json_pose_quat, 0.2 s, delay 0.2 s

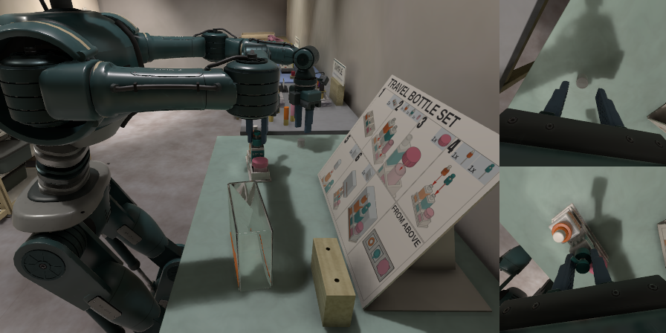R 419 57 94, 0 0 -100, 90 -43 0, 27. L 589 188 69, 1 0 -100, 27 -96 0, 46. Base. Camera 283 -741 428, 13 88 -46, 99 -15 -2
{"right": {"position": [0.419, 0.057, 0.094], "rotation": [0.000, 0.845, 0.534, -0.001], "gripper": 0.027}, "left": {"position": [0.589, 0.188, 0.069], "rotation": [0.000, 0.991, 0.135, 0.003], "gripper": 0.046}, "base": [0.000, 0.000, 0.000]}

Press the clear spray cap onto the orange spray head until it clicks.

{"right": {"position": [0.419, 0.057, 0.082], "rotation": [0.000, 0.861, 0.508, -0.001], "gripper": 0.018}}
